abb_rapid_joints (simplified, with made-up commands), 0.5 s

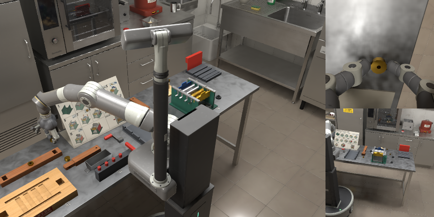R joints -27 68 -12 52 -6 69 -7, 754 269 874, 4 0 -100, 100 7 4, 26, tips 0 -28 174, 30 112 167, 0 21 178, -30 110 169. Torso joints 816. Base. Camera -694 771 2115, 58 -57 -59, -70 -72 1
MoveAbsJ [-26.9,68.4,-12.4,51.8,-6.4,69.0,-6.9], v10, fine, tool0;
g_MoveTo 25.7;
Set_thumb [0.0,-27.5,174.4];
Set_index [30.3,112.0,167.0];
Set_middle [0.0,21.4,177.8];
Set_ring [-30.3,109.6,169.2];
Set_torso [815.9];
Set_base [0.0,0.0,0.0];

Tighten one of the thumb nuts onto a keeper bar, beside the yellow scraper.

MoveAbsJ [-26.9,68.4,-12.5,51.9,-6.4,68.9,-6.9], v10, fine, tool0;
g_MoveTo 11.8;
Set_thumb [0.0,-19.5,173.5];
Set_index [30.3,122.7,158.9];
Set_middle [0.0,7.7,174.0];
Set_ring [-30.3,122.9,157.7];
